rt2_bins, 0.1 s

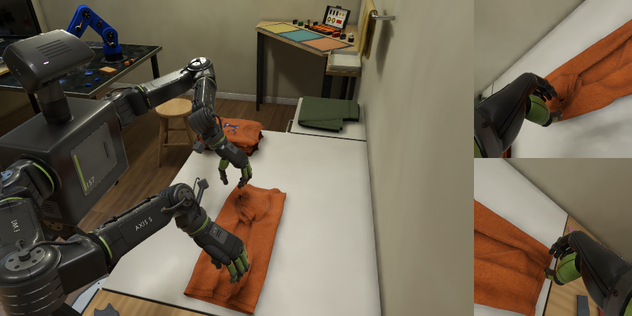R 511 -141 95, 0 -1 -100, 100 -5 0, 30, tips 15 24 124, 21 69 125, 4 69 125, -13 70 122, -27 72 110. L 440 168 104, -8 0 -100, -100 -6 8, 30, tips 15 -24 125, 21 -69 125, 4 -69 126, -13 -69 122, -27 -71 109. Base. Camera 684 -657 776, -22 80 -56, 97 26 -2

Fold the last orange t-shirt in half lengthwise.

0 126 128 128 129 128 134 174 128 128 128 128 128 128 128 128 128 128 128 128 128 128 128 135 127 127 127 125 123 174 128 128 128 128 128 128 128 128 128 128 128 128 128 128 128 128 128 128
